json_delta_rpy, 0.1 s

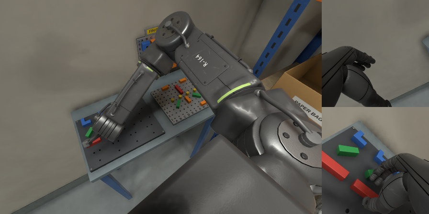R 468 -69 931, 0 0 -100, 99 -14 0, 30, tips 12 18 104, 20 61 105, 5 60 106, -8 34 55, -18 32 50. L 460 221 1208, 0 0 -100, -100 0 0, 81, tips 13 10 103, 18 -89 104, 3 -90 105, -11 -90 102, -24 -88 86. Base. Head -38 53. Camera 112 -45 1480, 47 -38 -80, -62 -78 0

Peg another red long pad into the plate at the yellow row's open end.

{"right": {"position": {"x": -0.5, "y": -0.9, "z": -0.1}}}
